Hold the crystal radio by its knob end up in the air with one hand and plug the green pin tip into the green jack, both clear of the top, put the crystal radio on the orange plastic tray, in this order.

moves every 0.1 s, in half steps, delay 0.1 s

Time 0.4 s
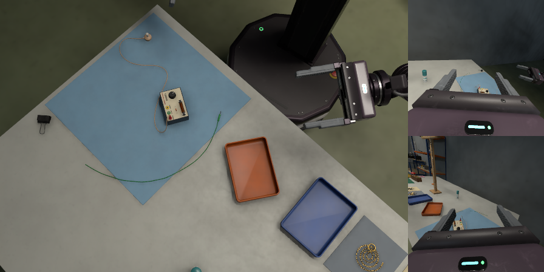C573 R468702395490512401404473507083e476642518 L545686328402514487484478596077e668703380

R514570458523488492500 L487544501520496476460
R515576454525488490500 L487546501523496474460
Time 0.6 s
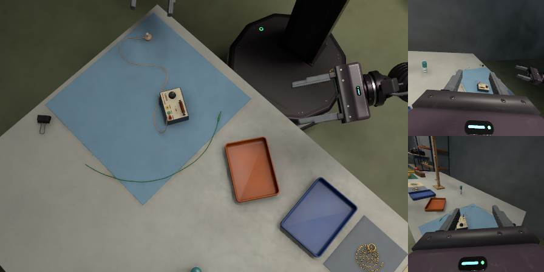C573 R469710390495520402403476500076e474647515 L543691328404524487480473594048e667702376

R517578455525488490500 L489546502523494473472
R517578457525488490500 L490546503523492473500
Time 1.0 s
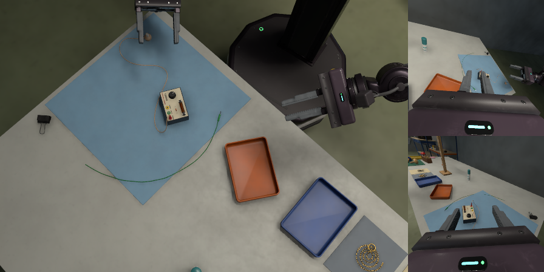C573 R472728380507538408402485487076e470659507 L540702328412546488468462587020e663699367

R515574456527488491500 L490544503521490474500
R517574457525488490500 L490544503519488473500e449498465
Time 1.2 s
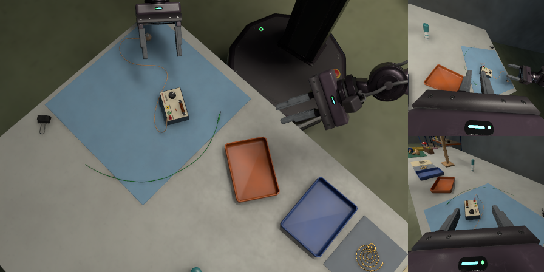C573 R474737375512547412402490481076e469665501 L539707328418556489460458582020e658698363

R515566461523490492500 L491542501516488474500
R512556468521492495500 L492536503516490476500e457488466
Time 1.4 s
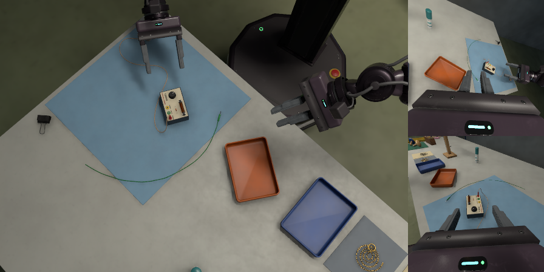C573 R475745370518554417403495476076e468671494 L538712328425565489452458577020e653698360

R510542478516494498500 L496526505512492481500e470482467
R509526488510496497500 L499516502507494488500e483484476
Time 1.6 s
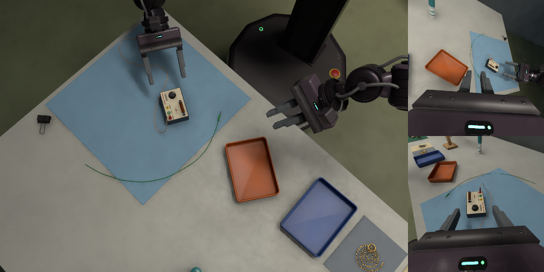C573 R476750367521558421404498473076e468674489 L537715329430571490446458573020e650696356

R504514495505498498500 L502508501505496493500e491490486
L501502503
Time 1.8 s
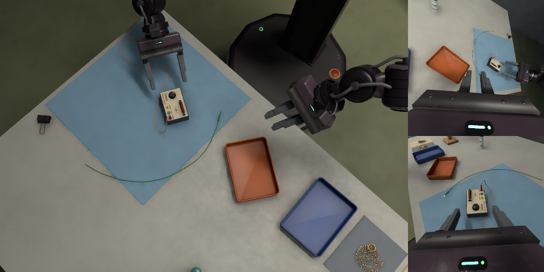C573 R477752366522560423404500472076e468675487 L537716328432573490444458571020e649695355

hold
hold
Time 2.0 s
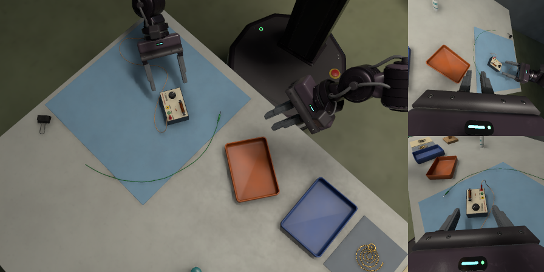C573 R476752366522560423404500472076e468675487 L537716329433573490444458571020e649695355

R502498501
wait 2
R504496501 L503498503
hold
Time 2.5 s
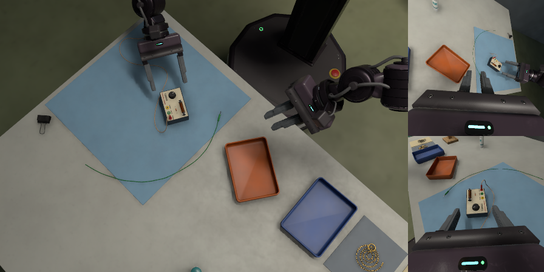C573 R477752366522560423404500472076e468675487 L537716329433573490444458571020e649695355

L504498501
hold
hold
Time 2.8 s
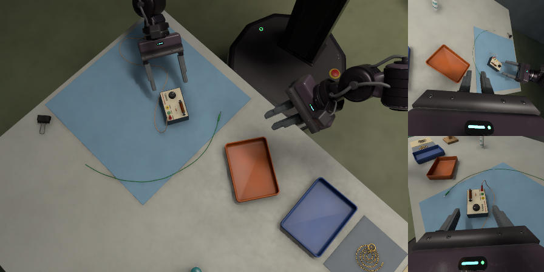C573 R477752366522560423404500472076e468675487 L537716329433573490444458571020e649695355

R503510493
R504520484
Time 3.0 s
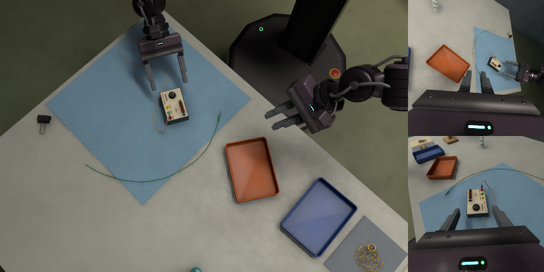C573 R477753365522560423404499472076e468676486 L537716329433573490444458571020e649695355

R506526479
R506526479
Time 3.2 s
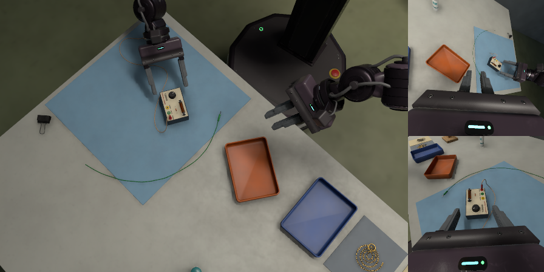C573 R477755364522560423404500472076e468677485 L537716329433573490444458571020e649695355

R508524479
R506522483
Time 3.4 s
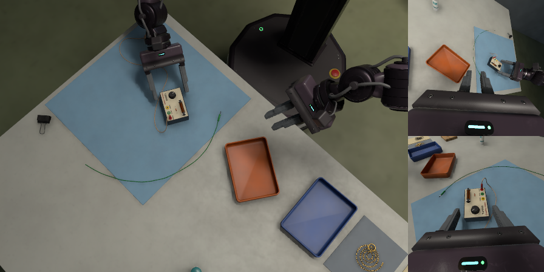C573 R478759360522560423404500472076e469680480 L537716329433573490444458571020e649695355

R506518485
R504514489
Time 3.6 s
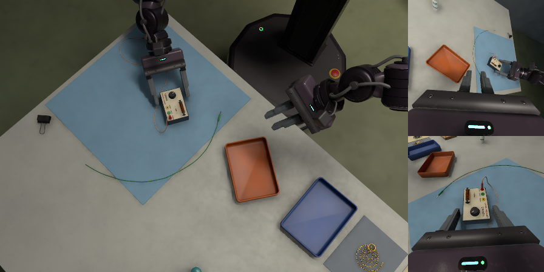C573 R478761358522560423404500472076e470682478 L537716329433573490444458571020e649695355

R504506495
hold
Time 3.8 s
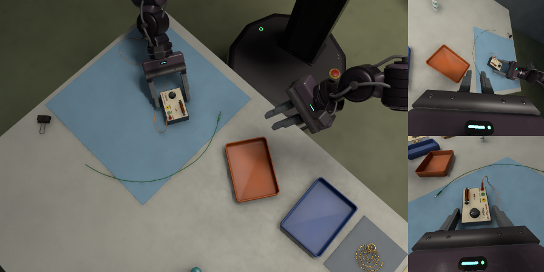C573 R479762358522560423404500472076e470682477 L537716329433573490444458571020e649695355

hold
R502498501500500500460
R500498500500500500460
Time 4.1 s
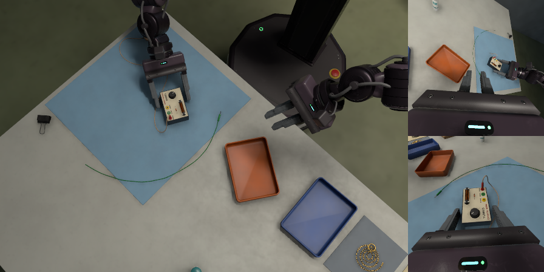C573 R479762358522560423404500472076e470683477 L537716329433573490444458571020e649695355

R500498500500500500460
hold
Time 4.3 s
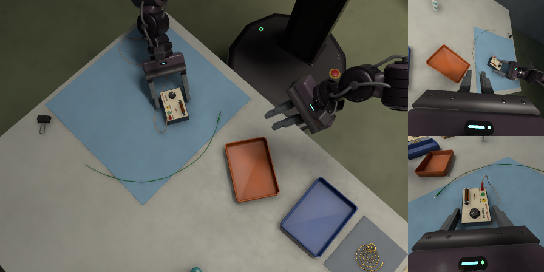C573 R478762357522560423404500472072e470683477 L537716329433573490444458571020e649695355

R502498501500500500460
R501498503500500500460
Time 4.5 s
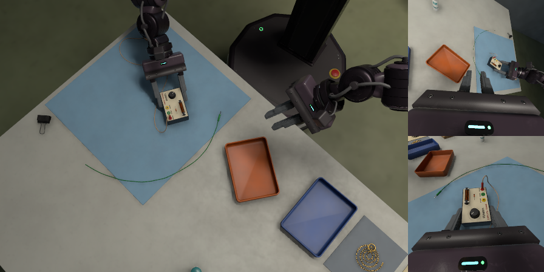C573 R479762357522560423404500472060e470683477 L537716329433573490444458571020e649695355

R501496503500500500490e496494494
R502488501500500500490
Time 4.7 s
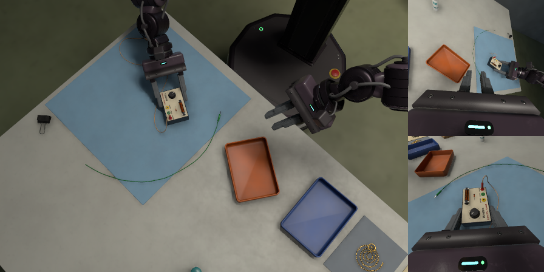C573 R479762358522560423404500472060e470682477 L537716329433573490444458571020e649695355

R502476501500500500490 L501500503
R501462503 L496506505503498497500
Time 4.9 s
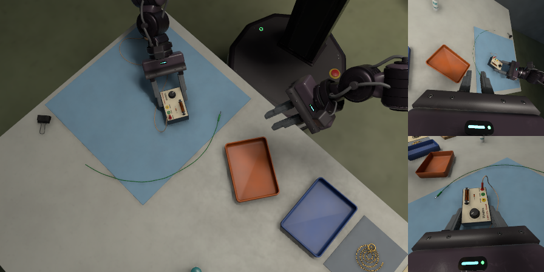C573 R479760358522560423404500472060e469681478 L537717329433573490444458571020e649695355

R501448503501500498500 L488514510505494491500e475488482
R502444505503502493500 L477526515508490484500e458476469
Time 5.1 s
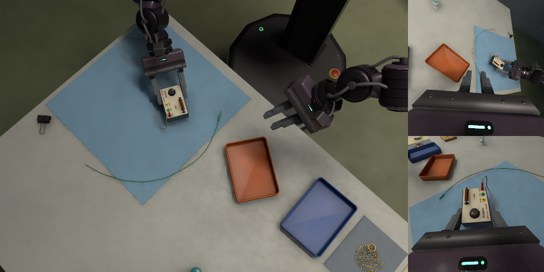C573 R479755358522560423404500473060e468678479 L535718330435575491441458569020e647694353

R503448508506504485500 L471536519511488476500e442470463
R505460510510504480500 L466542521514486475500e427466461
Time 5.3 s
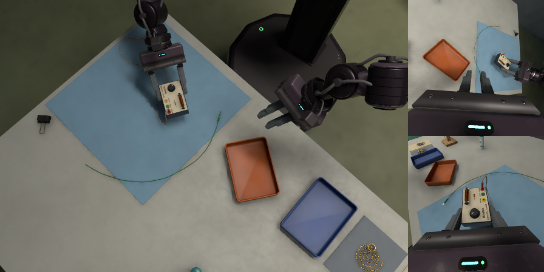C573 R479749358524561424404506474060e467675481 L532722332442581491434460564020e640691349

R508470514510504478500 L466544521515484473500e421466465
R508474514510506478500 L468544522513484473500e416464472
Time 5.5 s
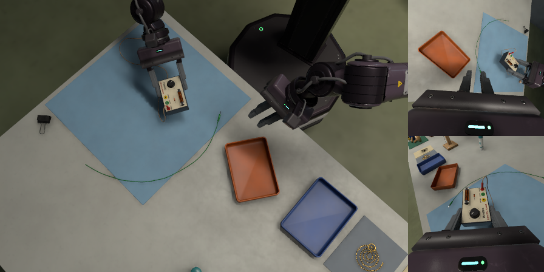C573 R479746360528562427404515476060e466674481 L528728334451587493427464558020e632687345

R506474513512506479500 L467540524510482474500e414462480
R508474512512506479500 L467540524510482474500e409460486
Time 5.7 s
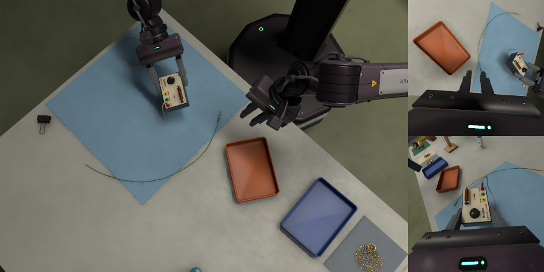C573 R480743361531563429405525480060e466673482 L524733336461592494420470551020e623683343

R508474512513506477500 L466540521510482474500e403458495
R506476513515506478500 L466542521508482473500e400456504
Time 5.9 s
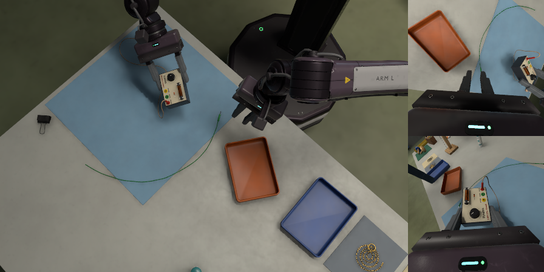C573 R481741362534563431407531483060e466672482 L521736338469595495415475546020e618680342

R506476513514506480500 L468542522508482473500e395456515
R508476514514506482500 L468540522506482472500e392460531
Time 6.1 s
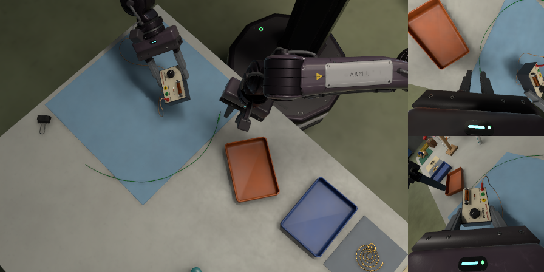C573 R481738364539564434410542488060e465671482 L516743341482598497408485537020e601673343

R508476512513504483500 L470540523506482474500e391462544
R507480509512504485500 L476546519503486480500e409470548
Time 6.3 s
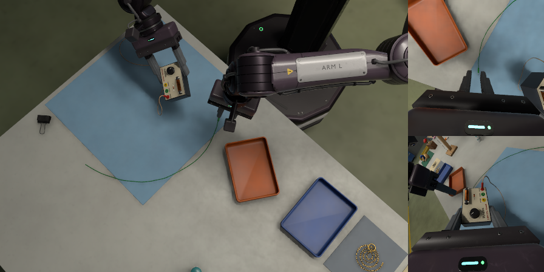C573 R481736365542565437413548492060e465670482 L512748343493600498405494530020e589669348

R506484507509504488500 L486550509501490487500e429484546
R507488505505502491500 L494540504500494494500e458498535
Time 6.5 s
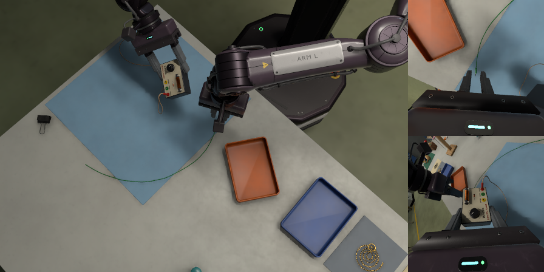C573 R481734366544565438415552495060e465669482 L510752344498600498404498527020e585668351

R505492504504500495500 L502526501
R506496502503500499500 L504514501
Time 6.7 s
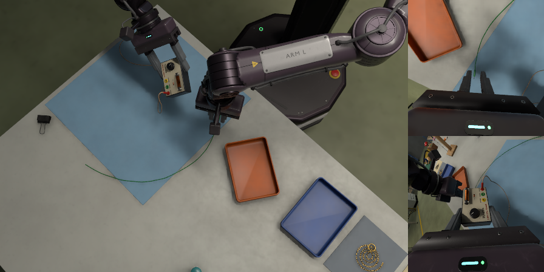C573 R482733366545565439416555496060e465669481 L509757344500600499403500526020e580668355

L504504501
R502498501
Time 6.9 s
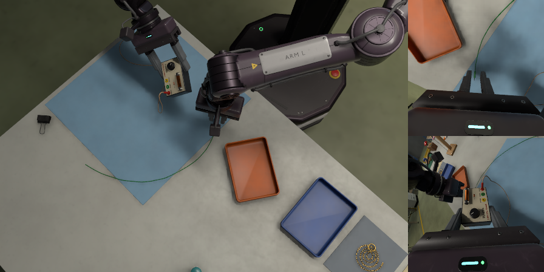C573 R482733366545566440416555497060e465669481 L509757344499600498403500526020e580668355

hold
hold
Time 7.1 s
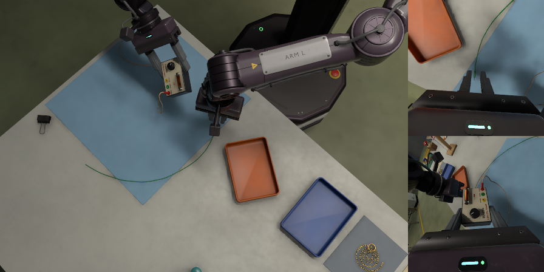C573 R482733366545566440416555497060e465669481 L509757345499600498403500526020e580668355

hold
L506498500
hold
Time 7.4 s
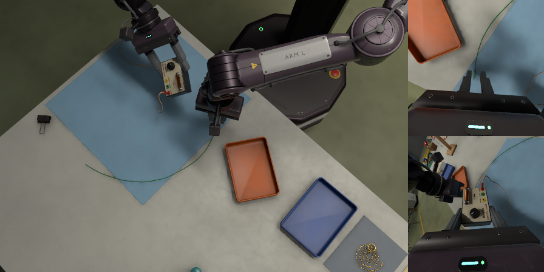C573 R482733366545566440416555497060e465669481 L509757344499600498403500526020e580668355

hold
hold
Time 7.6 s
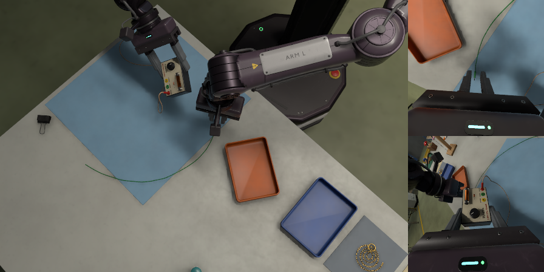C573 R482733366545566440416555497060e465669481 L509757344499600498403500526020e580668355

L506508502500502500500
L506520500
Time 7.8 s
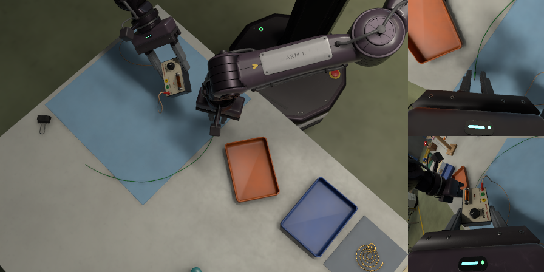C573 R482733366545566440416555497060e465669481 L509758344499600498404500526020e580669355

L506528500500502500500
L506528502
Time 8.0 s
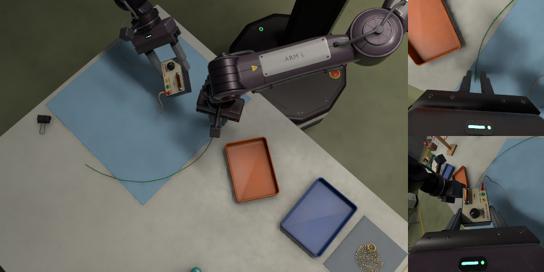C573 R482733366545566440416555497060e465669481 L510762344500600499404500527020e580670356

L506520502499502502500
L506512502
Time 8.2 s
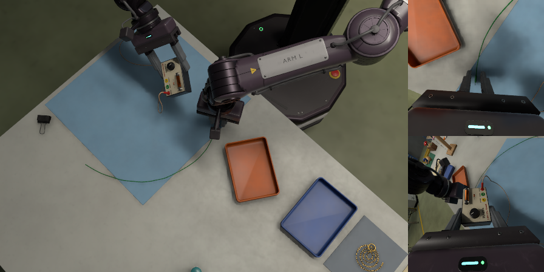C573 R482733366545566440416555497060e465669481 L510764344499600498404500528020e580671356

L504506501500500500500
hold
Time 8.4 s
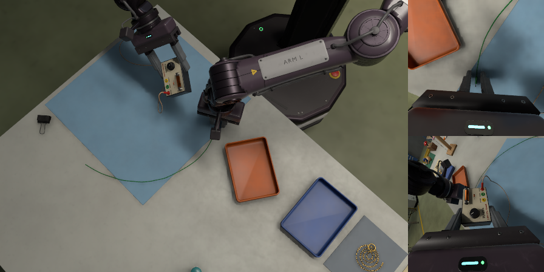C573 R482733366545566440416555497060e465669481 L510765344499600498404500528021e579671357

hold
L504498501500500500480
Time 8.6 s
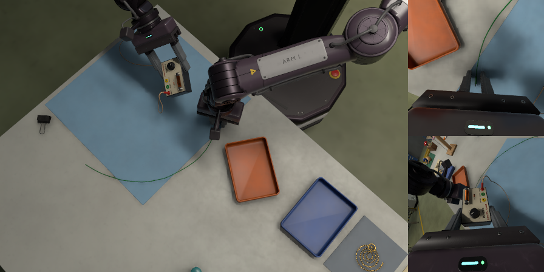C573 R482733366545566440416555497060e465669481 L510765344500600498404500528021e579671357

hold
hold
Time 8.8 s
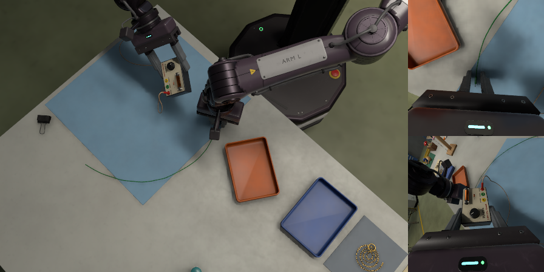C573 R482733366545566440416555497060e465669481 L510765344500600498404500528020e579671357

hold
hold
